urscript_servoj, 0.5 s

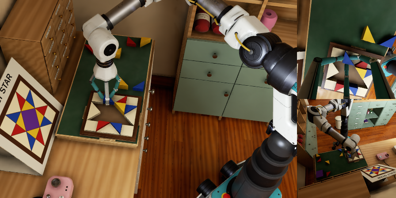R joints 27 99 -41 95 -83 72 58, 389 -566 64, 0 0 -100, -50 87 0, 22, tips 0 -17 199, 15 9 199, -15 9 199. Torso joints 309. Base. Camera 855 156 1165, -43 -44 -79, -77 63 6
servoj([0.4793, 1.7340, -0.7194, 1.6519, -1.4440, 1.2532, 1.0203])
rq_move(223)
set_thumb([0.000, -0.017, 0.199])
set_index([0.015, 0.009, 0.199])
set_middle([-0.015, 0.009, 0.199])
set_torso([0.309])
set_base([0.000, 0.000, 0.0000])

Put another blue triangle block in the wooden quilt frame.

servoj([0.4789, 1.7326, -0.7190, 1.6513, -1.4452, 1.2537, 1.0208])
rq_move(217)
set_thumb([0.000, -0.019, 0.199])
set_index([0.018, 0.011, 0.199])
set_middle([-0.018, 0.010, 0.199])
set_base([0.000, 0.000, -0.0001])
